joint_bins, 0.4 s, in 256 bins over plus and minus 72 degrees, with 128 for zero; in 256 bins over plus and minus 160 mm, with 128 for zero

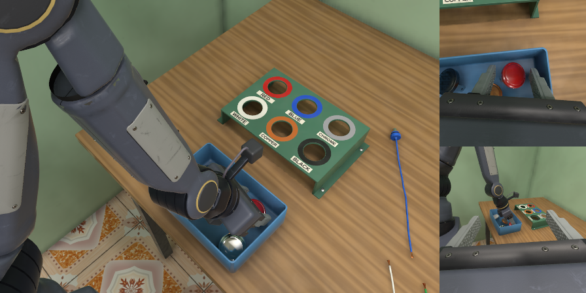R joints 21 16 8 122 64 77 31, 369 -82 293, 6 99 -9, 98 -4 21, 110. L joints -8 29 -21 135 26 -20 151, 418 272 42, 51 11 -85, 21 -98 0, 56. Torso joints 496. Camera 280 11 656, 17 54 -82, 93 -36 -4

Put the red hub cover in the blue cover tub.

128 128 128 128 128 128 128 255 123 124 123 128 132 132 124 131 128
